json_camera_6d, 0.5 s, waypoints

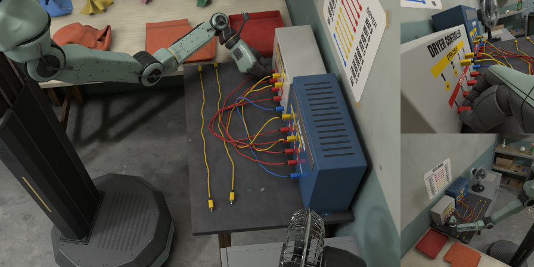R 265 -243 1619, 81 34 47, 0 81 -59, 0, tips 18 45 148, 21 71 150, 8 54 76, -14 52 68. Base. Camera 1222, -7 -59 -80
{"arm": {"position": [0.265, -0.243, 1.619], "rotation": [0.580, -0.482, -0.656, -0.001, 0.805, -0.593], "gripper": 0.000, "thumb": [0.018, 0.045, 0.148], "index": [0.021, 0.071, 0.150], "middle": [0.008, 0.054, 0.076], "ring": [-0.014, 0.052, 0.068]}, "base": [0.000, 0.000, 0.000]}

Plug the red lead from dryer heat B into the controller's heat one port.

{"arm": {"position": [0.264, -0.242, 1.620], "rotation": [0.581, -0.484, -0.654, 0.007, 0.807, -0.591], "gripper": 0.002, "thumb": [0.018, 0.042, 0.148], "index": [0.021, 0.074, 0.151], "middle": [0.008, 0.054, 0.076], "ring": [-0.014, 0.052, 0.068]}, "base": [0.000, 0.000, 0.000]}
